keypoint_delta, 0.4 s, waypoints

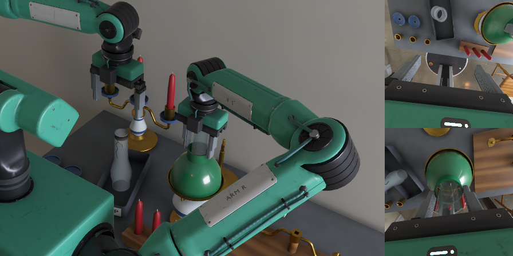R 86 840 1013, 0 100 0, 85 0 -52, 55. L -112 738 1033, 0 100 0, 85 0 -52, 110. Camera 1105, 5 61 79, 100 -8 0

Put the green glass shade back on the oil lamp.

R500503500509501494492501504 L500500500
